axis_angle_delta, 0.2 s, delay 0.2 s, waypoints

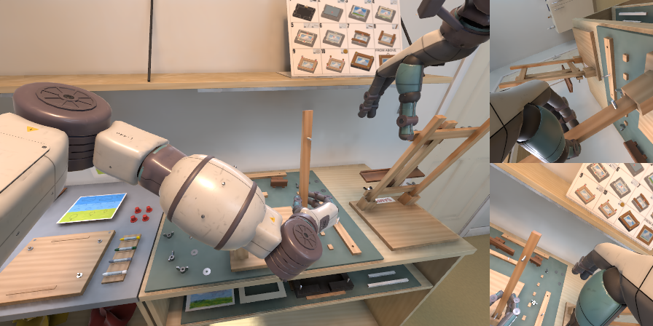R 640 -306 1310, 0 0 -100, 100 0 0, 119, tips 21 -14 152, 30 130 154, 6 130 155. L 673 -177 1053, 96 11 -24, -11 99 0, 18, tips 21 -42 153, 34 -80 154, 10 -80 154. Base. Head 0 30. Camera 217 0 1445, 87 0 -50, 0 -100 0

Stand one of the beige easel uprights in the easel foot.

right position: -0.1 0.0 0.0; rotation: -0.74 0.66 0.16 0.2
left position: -0.1 0.0 -0.1; rotation: 0.11 0.99 -0.04 0.6; gripper: 1.8; thumb: 0.0 0.1 0.0; index: 0.0 -0.1 0.0; middle: 0.0 -0.1 0.0
base: 0.0 0.0 0.0
head: -0.4 0.3
